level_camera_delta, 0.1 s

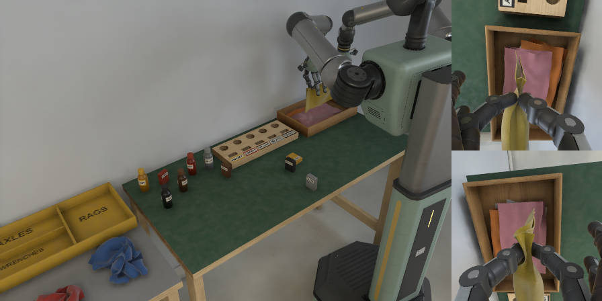R 517 871 1861, -4 100 5, 56 7 -82, 0, tips 0 -10 145, 23 77 145, 0 7 148, -23 78 145. L 357 860 1769, -4 100 5, -57 -7 82, 0, tips 0 -1 143, 23 -78 145, 0 -19 146, -23 -78 145. Base. Camera 1083, -3 57 82, 100 6 0

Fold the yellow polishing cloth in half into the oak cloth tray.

R489503520504499503500t500511495i500500500m500482491r500500500 L488503520503500502500t500495498i500500500m500510497r500500500 B500500500
